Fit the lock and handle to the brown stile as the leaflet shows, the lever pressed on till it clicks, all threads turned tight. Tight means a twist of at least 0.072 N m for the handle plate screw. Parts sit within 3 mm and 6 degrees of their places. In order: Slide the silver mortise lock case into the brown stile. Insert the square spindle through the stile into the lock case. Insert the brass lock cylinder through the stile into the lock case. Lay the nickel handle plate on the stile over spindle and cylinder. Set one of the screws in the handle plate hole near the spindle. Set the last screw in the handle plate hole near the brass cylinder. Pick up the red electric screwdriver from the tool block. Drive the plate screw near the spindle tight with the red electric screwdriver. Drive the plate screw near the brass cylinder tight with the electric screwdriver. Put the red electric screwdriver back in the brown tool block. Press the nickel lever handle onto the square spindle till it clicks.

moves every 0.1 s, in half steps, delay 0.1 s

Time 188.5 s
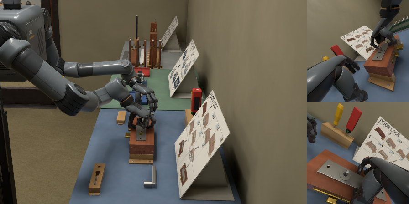C522 R493690639500600504598501481031t517514610i527578610m506544567r487541560e435625559 L498687691517593468426534558064t517494624i527413625m506413624r487460567e386644710

Rm500500506r500500506
Rm500501505r500499505
hold
Rr500500502
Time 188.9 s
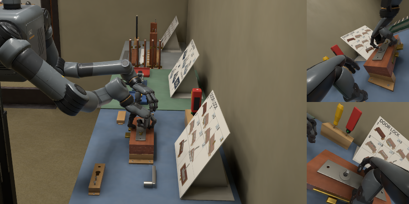C522 R493690639500600504598501481032t517514609i527579610m506544575r487540566e435625559 L498687691517593468426534558064t517494624i527413625m506413624r487460567e386644710

Rm500500501
hold
R500488500
R500470500e511486492
R500458500
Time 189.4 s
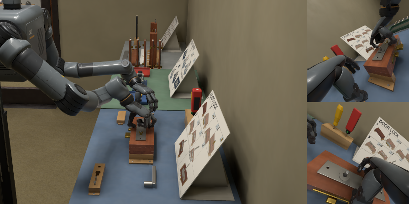C522 R493686639500600504598501481032t517514609i527579610m506544575r487540567e436624558 L498687691517593468426534558064t517494624i527413625m506413624r487460567e386644710

R501456498
R500466500
R500484500
R500496500
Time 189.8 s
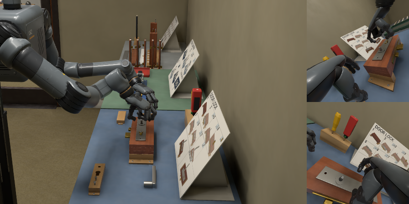C522 R493680639500600504598501481032t517514609i527579610m506544575r487540567e438622557 L498687691517593468426534558064t517494624i527413625m506413624r487460567e386644710

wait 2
Rt500499501i500501502m500500501
Rt500496506i500507508m500501511
Rt500487512i501516513m500514533
Rt500478512i502522511m500544546
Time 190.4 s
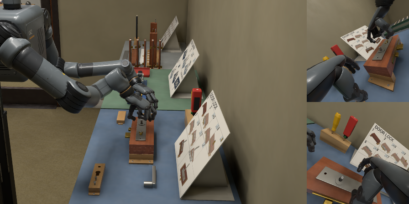C522 R493680639500600504598501481041t517509615i527587619m506545588r487540567e438622557 L498687691517593468426534558064t517494624i527413625m506413624r487460567e386644710

Rt500479507i502518505m500558537
Ri501508500m500550517
Rt500494499i500503499m500524502
Rm500510499
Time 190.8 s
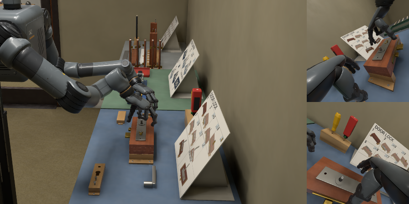C522 R493680639500600504598501481096t517488622i529604624m506603625r487540567e438622557 L498687691517593468426534558064t517494624i527413625m506413624r487460567e386644710

Rm500504500
R500490496t500503501i500497501m500499500
R502472488501498498500
R506464472500496496500t500504501i499494501m500495500
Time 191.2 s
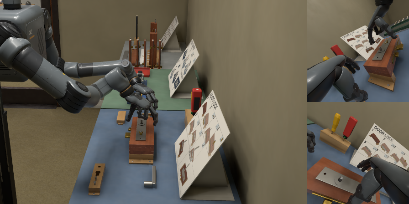C522 R494677638500600504598500481096t517489623i529604624m506604624r487540567e438621555 L498687691517593468426534558064t517494624i527413625m506413624r487460567e386644710

R510466456500492496500t500505501m500496500
R513472439501490494500t500505500i499494500m500494500e494478431
R512476427502488492500t500506500m500495500e488476421
R511482422502486492500t500505500i499494500m500495500e478478415
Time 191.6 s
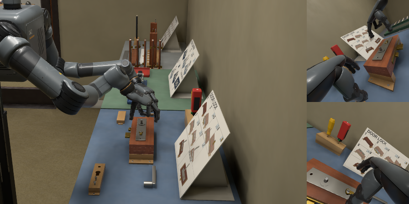C522 R497670623506600505599494490084t517497623i528596625m506597624r487540567e436617540 L498687691517593468426534558064t517494624i527413625m506413624r487460567e386644710

R506488421501486494500t500506500i500495500m500495500e470478418
R498496419500484496500t500506500i499494500m500495500e464474419
R489502419498482495500t500506500i500495500m500495500e457474420
R481508422498482495500t500506500i499494500m500495500e451472426
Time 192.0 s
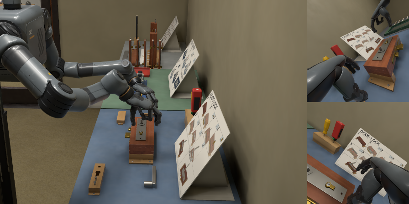C522 R497669607510599506600490501072t517502623i528590625m506592624r487540567e428612522 L498687691517593468426534558064t517494624i527413625m506413624r487460567e386644710

R476512423497482496500t500506500i499494500m500495500e449468431
R470514425496480498500t500506500i499494500m500495500
R464516428496480498500t500505500i499494500m500495500
R459516432497480501500t500505500i499495500m500491500
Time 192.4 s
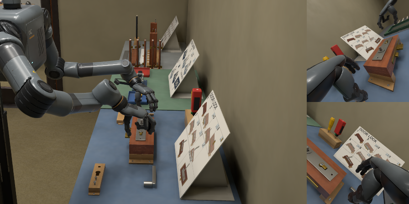C522 R490672590512599505598487517059t517509623i527583625m506586624r487540567e416604508 L498687691517593468426534558064t517494624i527413625m506413624r487460567e386644710

R454518434496480503500t500504500i500495500m500495500
R451518439496480503500t500509500i500495500m500492500
R447520442496480503500t500504500i500495500
R445522447495480504500t500508500i500495500m500490500
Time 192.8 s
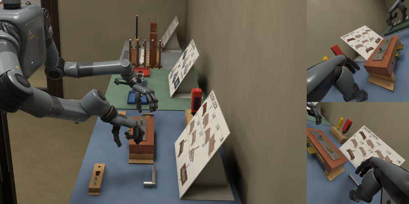C522 R479676576510599504594489532045t517516623i526577625m506578624r487540567e404596499 L498687691517593468426534558064t517494624i527413625m506413624r487460567e386644710

R443526451497480505500t500503500i500495500m500495500
R442530455497482505500t500508500i500495500m500495500e464464483
R442534457496482507500t500508500i500495500m500495500
R444536461496484507500t500510500i499491500
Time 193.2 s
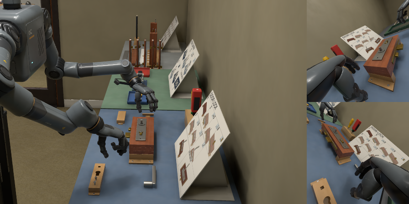C522 R464684565505600501588495548029t517524624i526570625m506570624r487540567e395588495 L498687691517593468426534558064t517494624i527413625m506413624r487460567e386644710

R445536463498484508500t500505500i500495500m500495500
R449532468498486508500t500503500i500495500m500495500
R455528473497488505500t499503500i500497500m500495500
R469520481498490504500t500503499m500499499
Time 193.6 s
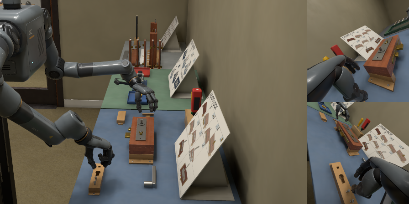C522 R453690559501600500583500556018t517529624i525564625m506564624r487540567e389586493 L498687691517593468426534558064t517494624i527413625m506413624r487460567e386644710

R485510490t501512497i499493498m500495498r500500498
Rt500501500i500499500m500499500r500499500
Rt500506498i500497499m500496499r500500498
Rt499495501i500503501m500501501r500500501
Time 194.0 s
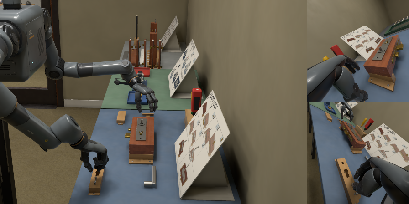C522 R453691558500600500582500557009t517535622i525560624m506561623r487540566e388586493 L498687691517593468426534558064t517494624i527413625m506413624r487460567e386644710

Rt500496501m500501501
R502502501
R504516500t500498501
R507528499
R504530500500498500500
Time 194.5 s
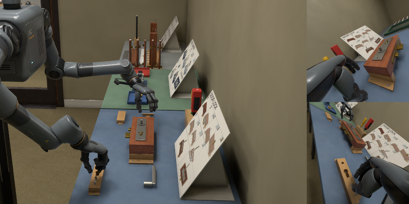C522 R453693558500600500582500557015t517531623i525563625m506562625r487540567e389589494 L498687691517593468426534558064t517494624i527413625m506413624r487460567e386644710

R502524501
R500520500
R498518499
R499510502
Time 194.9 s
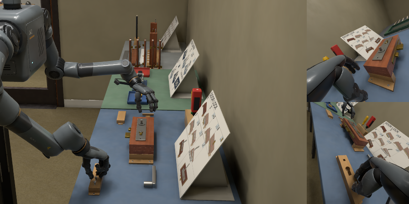C522 R454699558500600500581500558015t517531623i525563625m506562625r487540567e389593494 L498687691517593468426534558064t517494624i527413625m506413624r487460567e386644710

R500504500
hold
Rt500503500i500498500m500497500
Rt500505500i500495500m500495500
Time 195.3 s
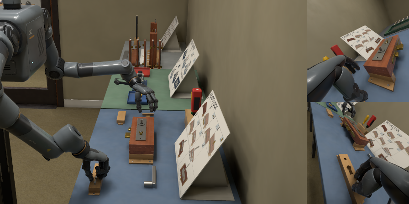C522 R454700558500600500581500558015t517531624i525563625m506562625r487540567e389594494 L498687691517593468426534558064t517494624i527413625m506413624r487460567e386644710

Rm500495500
Rt500504500i500495500m500495500
Rt500504500i500495500m500495500
Rt500504500i500495500m500495500
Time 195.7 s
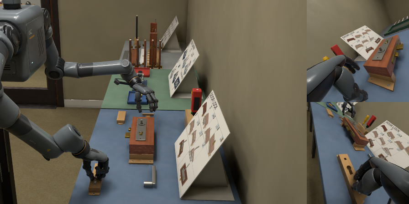C522 R454700558500600500581500558004t517536624i524557625m506557625r487540567e389594494 L498687691517593468426534558064t517494624i527413625m506413624r487460567e386644710

Rt500502500i499495500m500495500
Rt500502499i500499499m500499499r500500499
Rr500500498
Ri500501499r500500497
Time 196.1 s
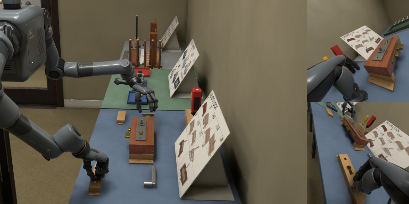C522 R454700558500600500581500558001t517536624i524554625m506554625r487540566e389594494 L498687691517593468426534558064t517494624i527413625m506413624r487460567e386644710

hold
hold
R500480500
R504460505
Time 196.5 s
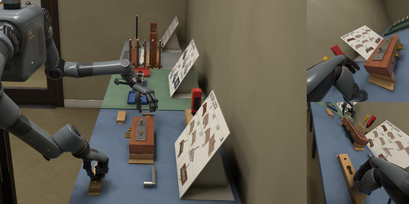C522 R454698558500600500581500558002t517537623i524556624m506555625r487540564e389592494 L498687691517593468426534558064t517494624i527413625m506413624r487460567e386644710

R524454522498502499500
R544456544500504500500
R561456560500506500500
R568456567500508500500
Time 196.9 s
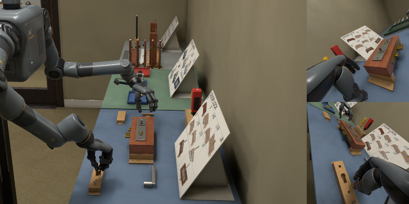C522 R462688566500600500583500556002t517537623i524556624m506555625r487540564e397589495 L498687691517593468426534558064t517494624i527413625m506413624r487460567e386644710

R571456570500508500500
R567458570498508499500e574508531
R565462574498508499500
R563466580500508500500
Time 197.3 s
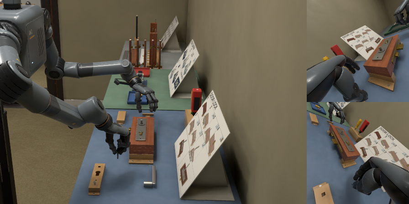C522 R476680580500600499586500551002t517537623i524556624m506555625r487540564e414591502 L498687691517593468426534558064t517494624i527413625m506413624r487460567e386644710

R561472585500508500500
R556478590499508497500
R548486592499508497500e567528566
R543490596501510498500e565526574
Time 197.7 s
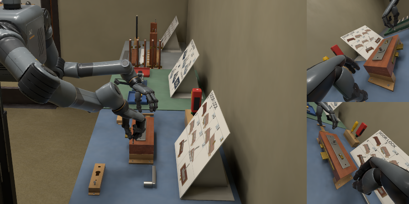C522 R489675599500600499589500545002t517537623i524556624m506555625r487540564e429597515 L498687691517593468426534558064t517494624i527413625m506413624r487460567e386644710

R540494599501510498500e560528583
R536498601501510498500
R528500604500510500500
R519500604498510499500
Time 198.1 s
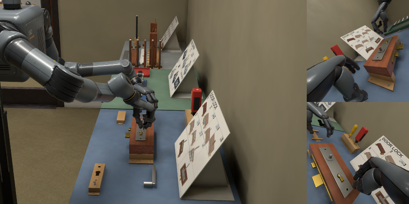C522 R497674622499600500592501538002t517537623i524556624m506555625r487540564e441603534 L498687691517593468426534558064t517494624i527413625m506413624r487460567e386644710

R504502605499512497500e530520596
R493506605501512498500
R484506605501510498500
R477506601501510498500
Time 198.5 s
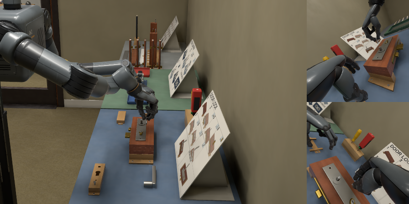C522 R497675648499600499596501529002t517537623i524556624m506555625r487540564e446608556 L498687691517593468426534558064t517494624i527413625m506413624r487460567e386644710

R478504586501508498500e499512581
R481504569501506498500e498504567
R490502535501504498500
R497502510
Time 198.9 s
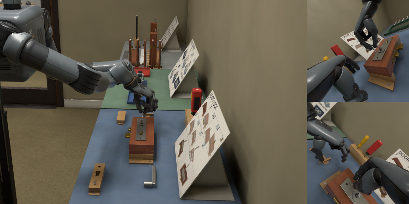C522 R493676663499600500597501525002t517537623i524556624m506555625r487540564e445610570 L498687691517593468426534558064t517494624i527413625m506413624r487460567e386644710

R501500498
hold
R500502500
R499508502
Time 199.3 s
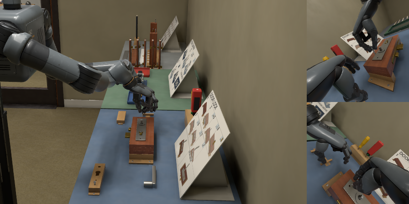C522 R494677663500600500597500524002t517537623i524556624m506555625r487540564e445610571 L498687691517593468426534558064t517494624i527413625m506413624r487460567e386644710

R497516501
R498518499
R498514499
R498510499
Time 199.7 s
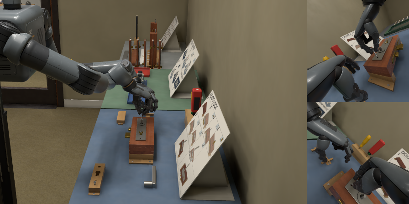C522 R493680663500600500597500524002t517537623i524556624m506555625r487540564e444612571 L498687691517593468426534558064t517494624i527413625m506413624r487460567e386644710

R500508500
R500508500
R500508500
hold
